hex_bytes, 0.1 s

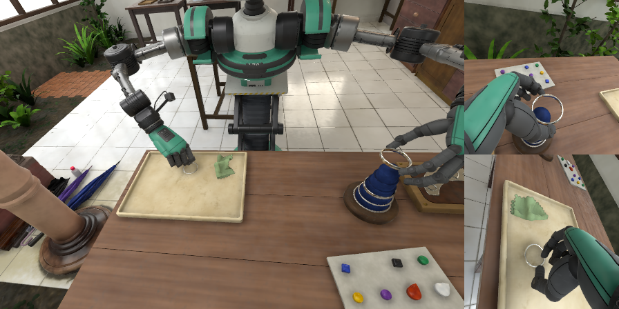R -202 486 469, -1 100 0, 81 0 -58, 6, tips 18 32 107, 18 62 107, 6 43 74, -10 40 66, -21 39 59. L 321 347 309, -71 69 14, 11 -8 99, 61, tips 15 -13 125, 21 -83 125, 4 -96 126, -12 -90 121, -28 -91 107. Base. Camera 515, -6 70 71, 100 9 0

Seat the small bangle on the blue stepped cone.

7FE801809800800800F008008008008008008008008008008008008008008008007DE7FA82080880F80C84F800800800800800800800800800800800800800800800800800800
